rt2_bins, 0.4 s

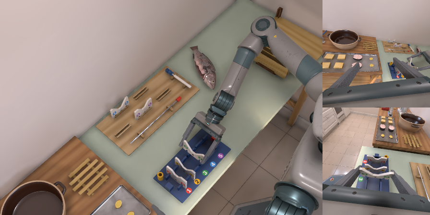R 488 42 131, 13 68 -72, 98 -18 0, 109. L 456 445 311, 71 -37 -60, -19 -92 35, 128. Base. Camera 158 713 1619, 32 -45 -84, -84 -54 -3

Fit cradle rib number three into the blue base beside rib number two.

0 128 128 116 128 128 128 58 128 128 128 128 128 128 0 128 128 128
